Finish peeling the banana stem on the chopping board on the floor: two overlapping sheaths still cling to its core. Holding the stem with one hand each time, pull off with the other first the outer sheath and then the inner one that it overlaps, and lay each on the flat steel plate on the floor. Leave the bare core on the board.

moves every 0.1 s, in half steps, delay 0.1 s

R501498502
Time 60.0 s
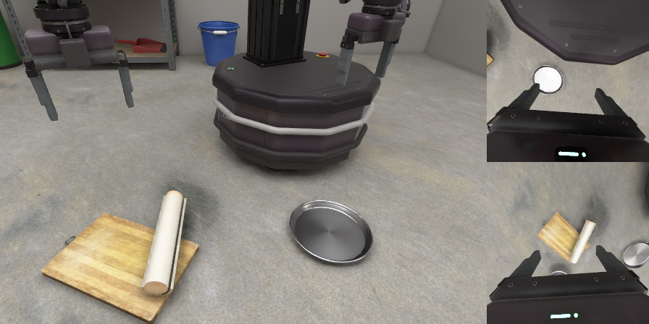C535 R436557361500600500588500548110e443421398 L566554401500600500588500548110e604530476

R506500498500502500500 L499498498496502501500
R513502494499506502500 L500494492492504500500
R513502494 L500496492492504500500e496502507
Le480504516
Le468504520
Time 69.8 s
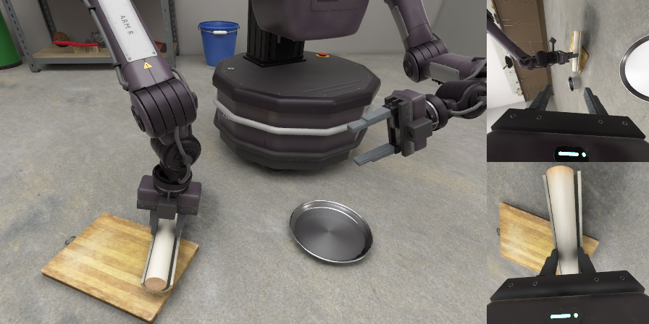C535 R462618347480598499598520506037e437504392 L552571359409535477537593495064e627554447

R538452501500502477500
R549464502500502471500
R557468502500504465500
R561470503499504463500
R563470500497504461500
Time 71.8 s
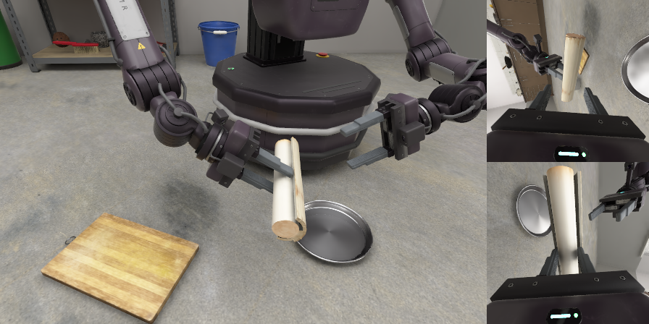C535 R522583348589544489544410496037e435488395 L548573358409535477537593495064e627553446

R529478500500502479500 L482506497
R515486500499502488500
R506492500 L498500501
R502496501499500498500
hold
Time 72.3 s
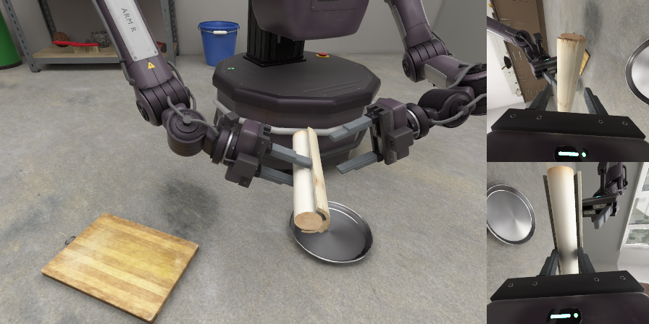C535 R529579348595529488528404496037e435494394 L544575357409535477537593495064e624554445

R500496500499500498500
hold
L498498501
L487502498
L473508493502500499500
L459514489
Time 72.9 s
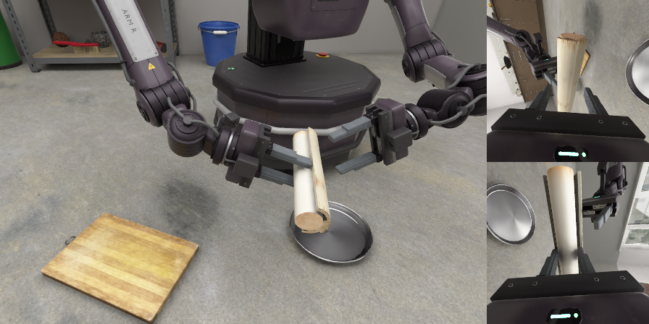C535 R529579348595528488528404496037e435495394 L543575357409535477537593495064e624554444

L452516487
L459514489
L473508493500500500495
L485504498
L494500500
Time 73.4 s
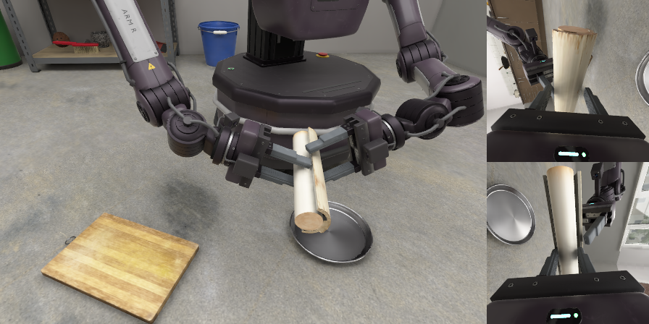C535 R529579348595528488528404496037e435495394 L533579354409535477537593496064e617553440

hold
hold
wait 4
L499498502498500501497
L498498501498500501496
L500498500
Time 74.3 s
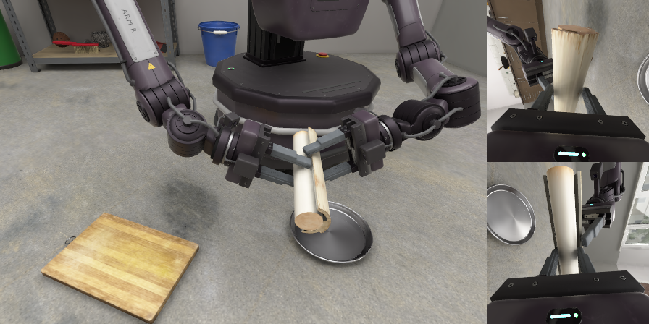C535 R529579348595528488528404496037e435495394 L532579354409535477537593496059e617553440

L500496500500500500497
hold
hold
L501498502500500500497
hold
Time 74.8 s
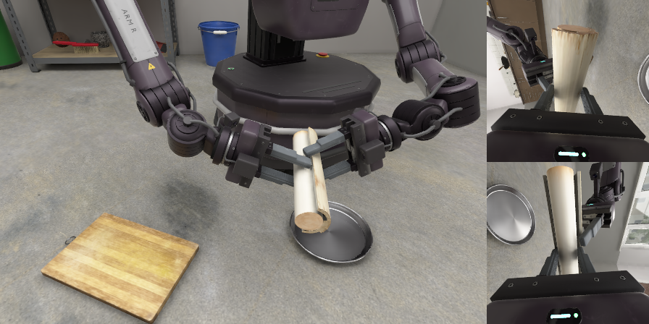C535 R529579348595528488528404496037e435495394 L532579354409535477537593496052e617553440

hold
hold
L500498500500500500494
hold
hold
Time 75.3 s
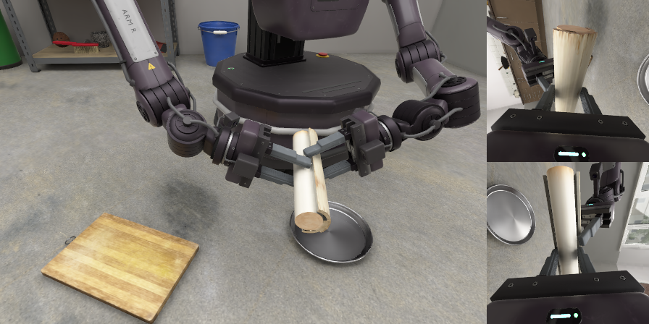C535 R529579348595528488528404496037e435495394 L532579354409535477537593496049e617553440

hold
L504494501500500500494
L508494500
L516492497
L520490498
L522488498
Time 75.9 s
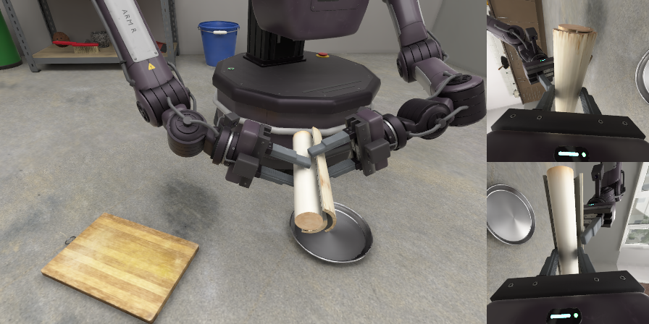C535 R529579348595528488528404496037e435495394 L535578353409536477537593496048e618553440

L522488498
L518490499
L512492499498500501500
hold
hold
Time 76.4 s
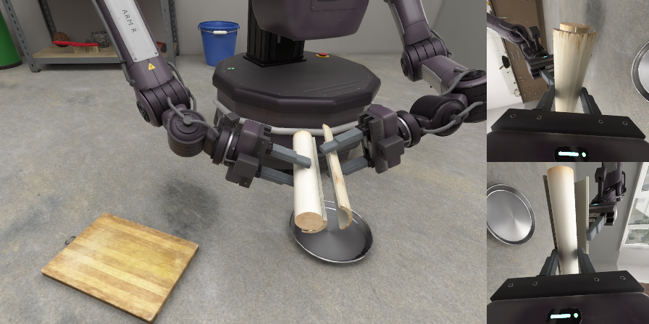C535 R529579348595528488528404496037e435495394 L539576353409535477537593496048e620552440

hold
L508496500
L518494499499500498500
L527500500497502490500
L532510503495504483500
L531524505493506475500
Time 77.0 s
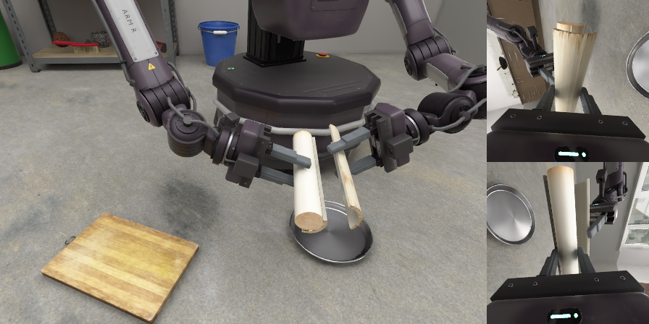C535 R529579348595528488528404496037e435495394 L543577353411540478542591494048e622551440

L526532505492508467500
L525536505491510463500
L525538507491510463500
L525538507491508463500
L525536507489508464500
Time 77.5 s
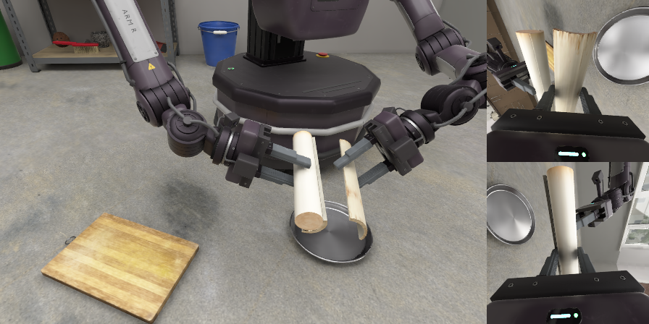C535 R529579348595528488528404496037e435495394 L551587354426564481567572484048e627546437

L526536505490508465500
L526538505492508465500
L525536505491510463500
L523534508490512465500
L521534506488514468500
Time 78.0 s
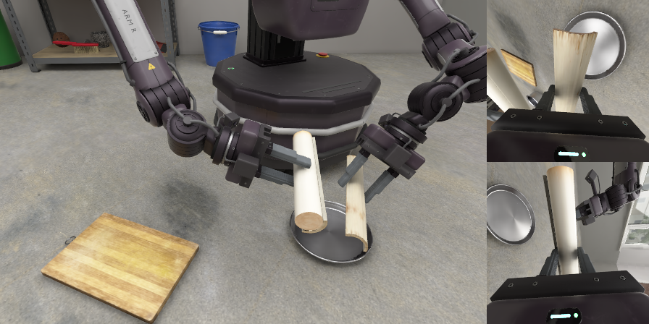C535 R529579348595528488528404496037e435495394 L558597356450584480585544472048e628542434

L517538508485518471500
L511538509484522474500
L509538510484524475500
L509536508485526477500
L509536508485526477500
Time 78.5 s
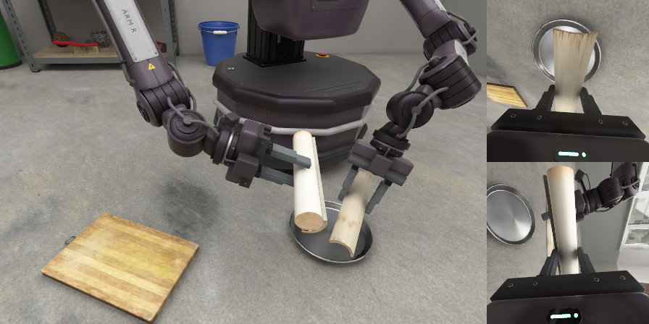C535 R529579348595528488528404496037e435495394 L561608358469592476586516451048e629541433

L509538508483524478500
L509540508483524478500
L509542508486522479500e501496498
L506546507488520481500
L504552505492514488500
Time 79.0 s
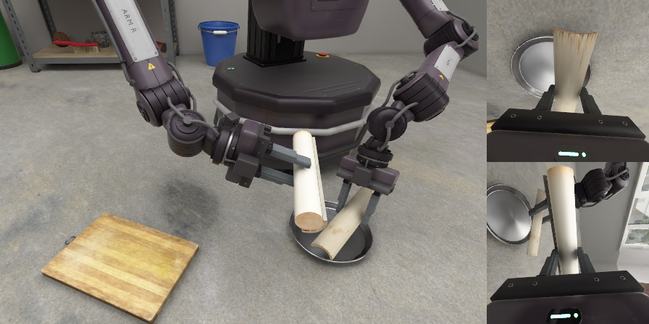C535 R529579348595528488528404496037e435495394 L564620360482593469573491432048e629541434

L502554501494506495500
L501542502498502499500
L500526500
L500512500
hold
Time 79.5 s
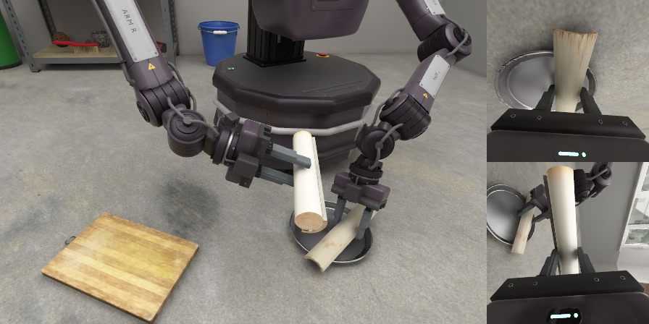C535 R529579348595528488528404496037e435495394 L564632360485593467569486429048e627543434

hold
L500498500
hold
hold
L500498500500500500513
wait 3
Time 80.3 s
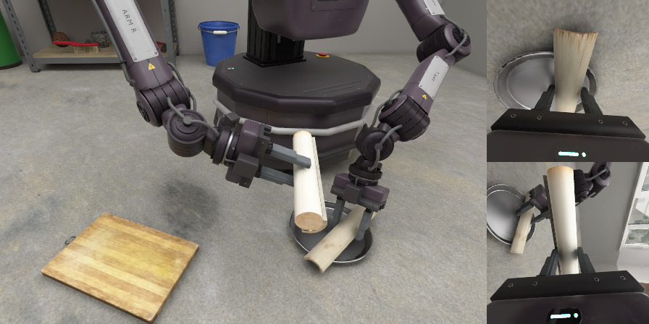C535 R529579348595528488528404496037e435495394 L564632360485593467569486429058e626543434

hold
hold
R501496502499500496500 L504484505
R501496502498500494500 L505466511
R500496500499500490500 L505452515502498506500
R500496500498500486500 L503446516505496511495
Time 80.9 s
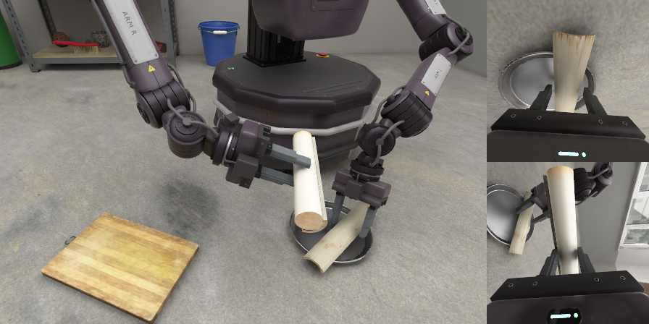C535 R529579348596526488526404497037e436496394 L564628361485593467569486429061e629543435

R500496500497500484500 L497450511510494520500
R502496501499500484500 L489460505514492527500e514494504
R502496501497500484500 L485470500515492531500
R502498499497500484500 L485472498516490533500
R502498499497500484500 L485474498518490534500
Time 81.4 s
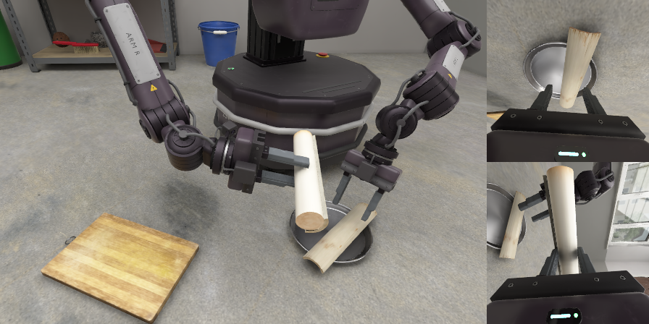C535 R529579348598513488513401498037e437503393 L563617364468591474574507433056e634542437

R501496502497500484500 L485474498518490534500
R501496502497500484500 L485472498516490533500
R500496500497500482500 L485470498516490533500
R502496499497502482500 L485470498516490533500
R502496499497502484500 L484470496516490533500
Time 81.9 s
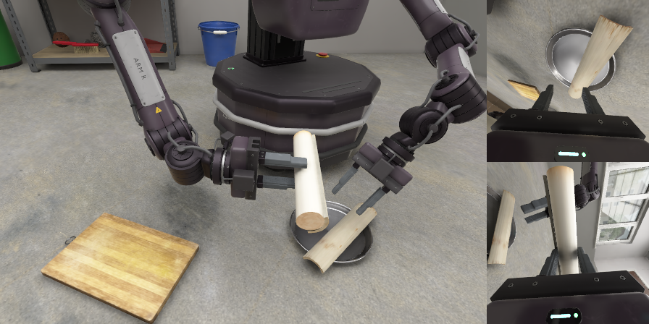C535 R529579348599498488498400500037e439513392 L559610363442580484572541444056e633543439

R502496501499500484500 L486470496516492533500
R501496502499500484500 L486468496516492533500
R501496502497500484500 L487470498516490533500
R502496499497500484500e513548517 L486468496517490535500
R502496501497500482500 L486468496518490534500
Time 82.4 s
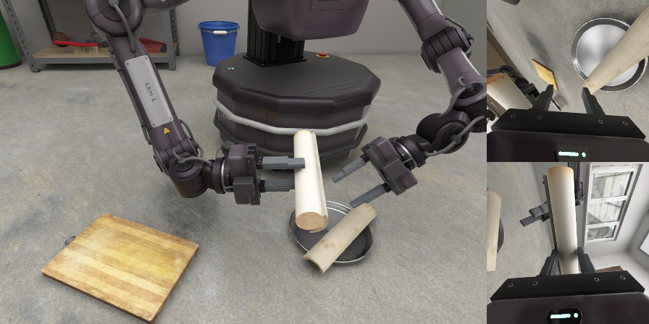C535 R529579348598483488483401502037e442523394 L555602362421560489559569459056e631545439

R501496502497500482500e513552530 L488466495516490533500
R502496499497500484500 L489468497516490533500
R500496500497500484500 L488468495516490533500
R500496500497500484500 L488468495516490533500
R498498501499502484500 L490466495516490533500
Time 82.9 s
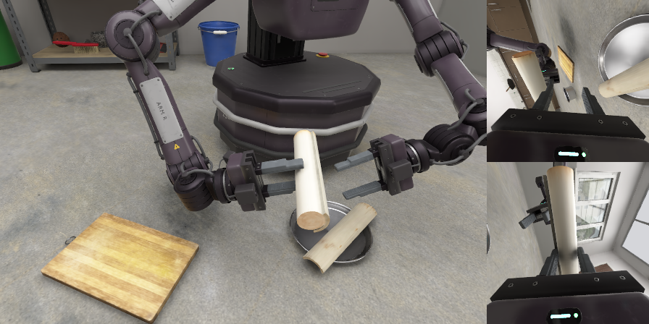C535 R530579348594468489468405504037e445537401 L551593360407535488537590477056e627548439

R500496500497502484500 L490468495516490533500
R501496502498500486500 L490466495516490533500
R500496500500500492500 L490466495516490533500
L486470494515492531500
R500496500499500498500 L472474490514494525500
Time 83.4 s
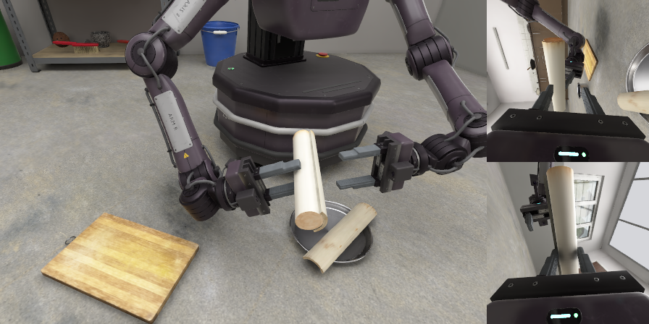C535 R529579348590457489457410505037e450547409 L549584358402507482508599494056e622551440

L457478488510494518500
L442484488505496509500
L440490487501498504500
L452494491
L469496495
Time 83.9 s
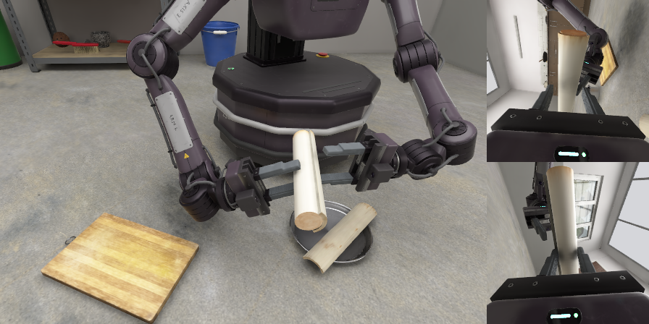C535 R529579348589457489457410505037e450547410 L536580355403494478493600501056e613552438

L487498498
hold
hold
L501498502500500500494
L498498501
hold
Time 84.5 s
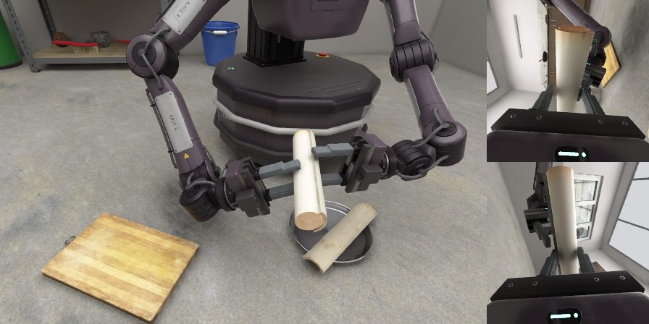C535 R529579348589457489457410505037e450547409 L532580354403494478493600501056e611552437

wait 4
L501498502500500500497
L501498502500500500496
hold
hold
L500496500498500501497
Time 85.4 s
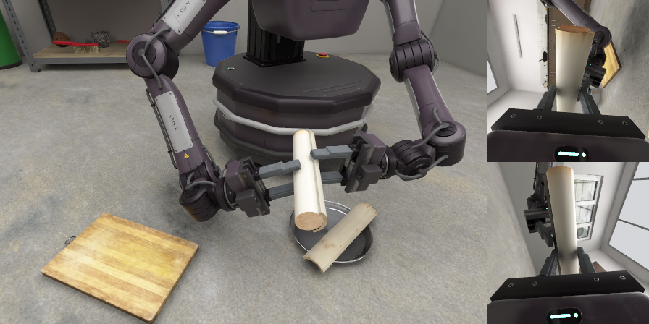C535 R529579348589457489457410505037e450547409 L532580354403494478493600502046e611552437

hold
hold
L501498502500500500497
hold
hold
L500498500500500500494
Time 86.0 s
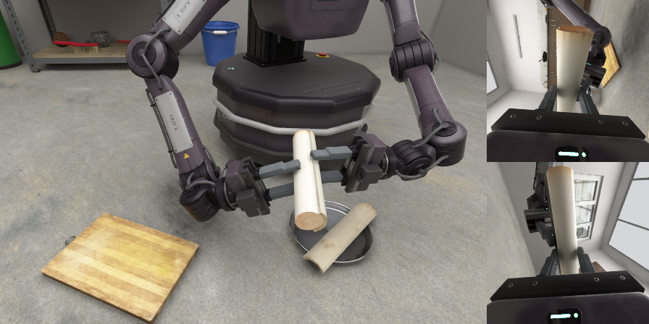C535 R529579348589457489457410505037e450547409 L532579354403494478493600501042e611552437

hold
hold
hold
L502496501498500501494
L509498502
L516498499
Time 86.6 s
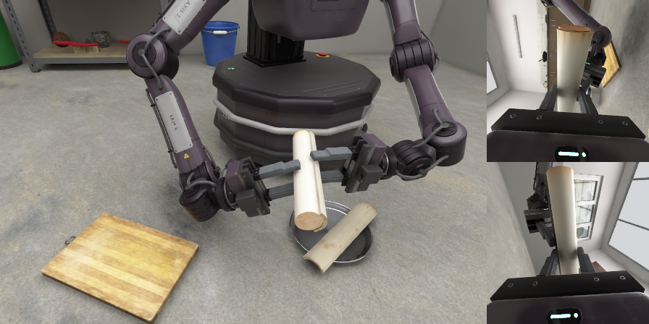C535 R529579348589457489457410505037e450547410 L532579354403494478493600501040e611552437

L522500498
L524498497
L524498497
L518500499
L513498500
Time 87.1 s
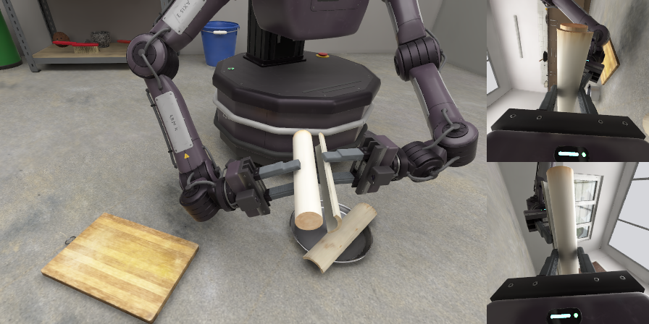C535 R529579348589457489457410505037e450547409 L538580353403494478493600501040e613550436

hold
hold
hold
hold
R494500500497498505500 L506500500499500498500
R483504499497496511500e480478496 L511502501499502496500
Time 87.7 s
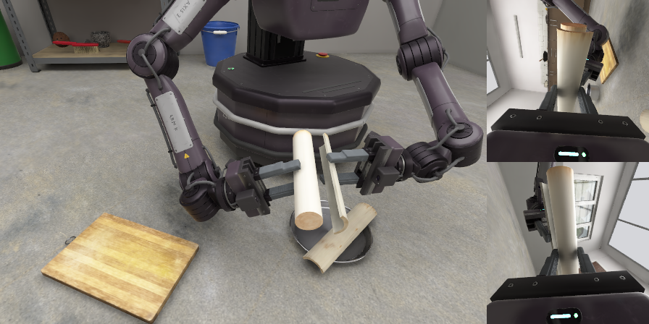C535 R529579348589457489457410505037e450547409 L540580353403494478493600501040e614550435

R470508498494494521500e469460488 L514508506495504489500
R460514499491492528500e465446479 L514516511490506482500
R451518496491490532500e463438475 L511524516486510475500
R447520497491490534500e467434474 L505528517483512470500
R447520497491490534500e471430473 L503528518482512468500
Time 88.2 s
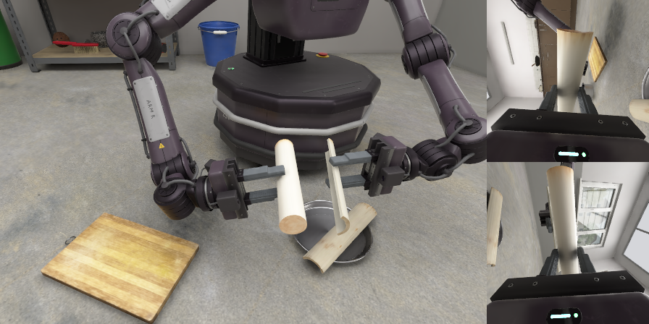C535 R520584347597476497477403508037e442535405 L543584355402506482507600495040e618548435

R447520497492490536500 L504528520482510468500
R445520498490490536500 L506528519482510468500
R444520496489490534500 L505530517484512467500
R444520496491490534500 L505528517484512467500
R444520496491490534500 L507528517482512468500
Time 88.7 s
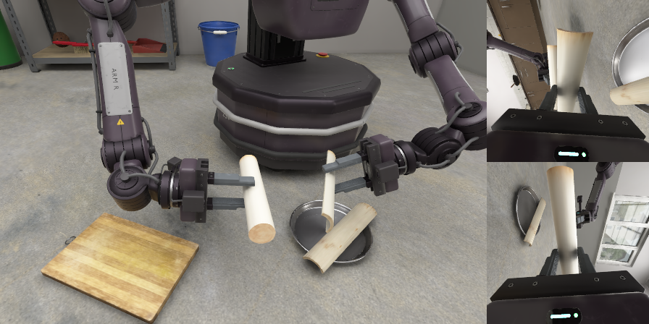C535 R505590346599510507509402517037e437516397 L544593360406534490535591477040e623547436

R443520496491490534500 L507528517482510468500
R440520495490490536500 L505528517482510468500
R440518495490490536500 L507528517484512467500
R440518495492490536500 L508526514484512467500
R440520495492490536500 L508528514482512468500
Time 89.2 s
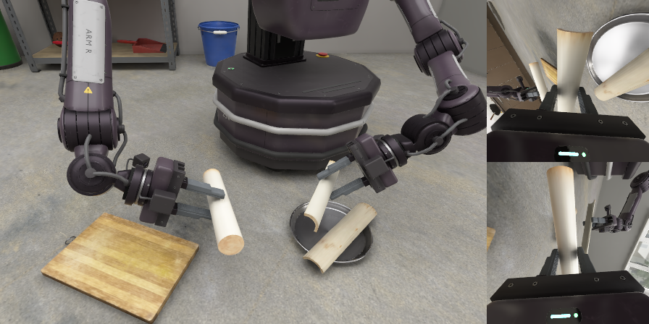C535 R489597344589544513539412528037e436501393 L545601364420560492557571459040e627547438

R440518495489488534500 L508528514482510468500e513490496
R439516497491488534500 L508526514482510468500
R439516497491490534500 L508526514485512469500
R439516497492490536500 L510526514484512467500
R438516495492490536500 L508524514482512468500
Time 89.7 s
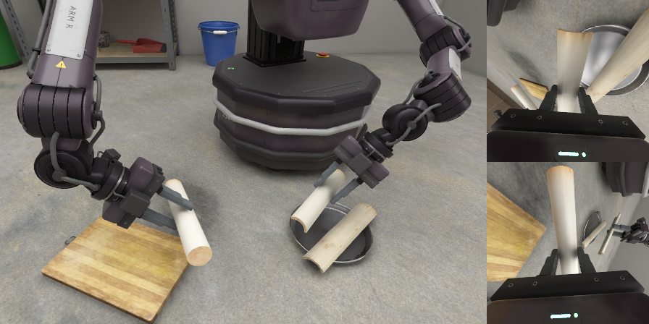C535 R472603343568572516562433541037e437499392 L548609368441580489570543443040e630544437

R439516493491490534500 L508524514482510468500
R438516493490490536500 L510524514482510468500
R438516493490490536500 L510526512485512469500
R438514493489490534500 L507530510486510473500
R438516493491490534500 L507544508490506480500
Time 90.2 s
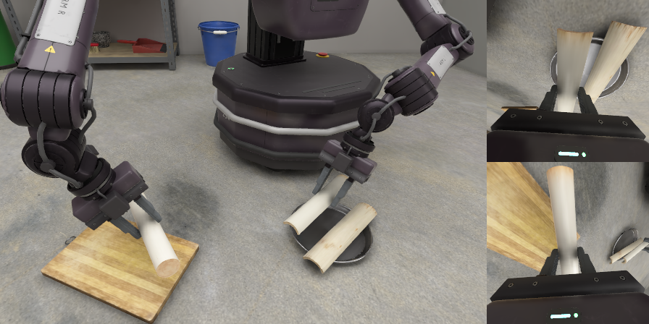C535 R455609341538592514575461553037e437498392 L550617372466592480572511431040e629543435

R441518492493492531500 L504554507492504488500
R457532494493494525500 L503550503
R470544496495496518500 L500540500
R485548500 L500524500500500500500
R496542499499500502500 L501512502
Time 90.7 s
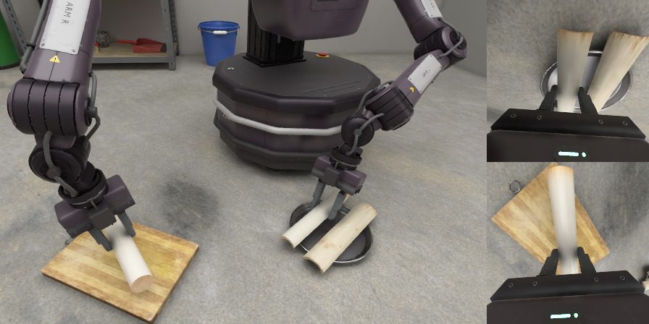C535 R441617339512599509578485560037e437501391 L551629373476594476570500428040e626546436

R500526500 L500502500
R500512500
R500502500
hold
hold
